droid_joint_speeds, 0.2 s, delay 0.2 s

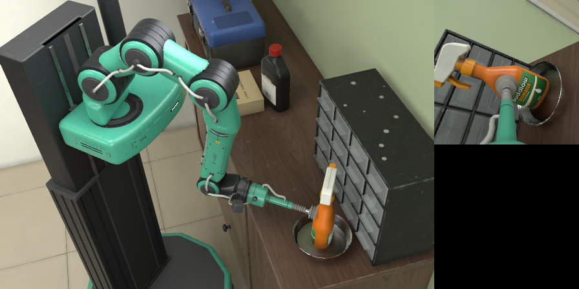R joints -11 53 52 87 -1 -93 -119, 545 104 117, 96 21 -17, -4 -50 -86, 0. Torso joints 817. Camera 833 -687 1185, -42 58 -70, 85 51 -8

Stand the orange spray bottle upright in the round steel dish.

[0.00, 0.08, -0.01, -0.07, 0.00, 0.00, 0.00, 1.00, 0.000]
